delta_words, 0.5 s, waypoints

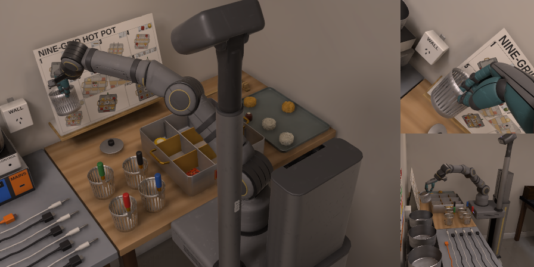R -434 820 1241, -5 100 7, -59 -9 81, 0, tips 12 35 104, 20 45 105, 4 44 105. Base. Camera 1109, -2 62 78, 100 3 0

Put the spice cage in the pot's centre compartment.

R right 115 up 5 away 10 ccw 12 open 1t503513495i498492496m500492496 B500500500
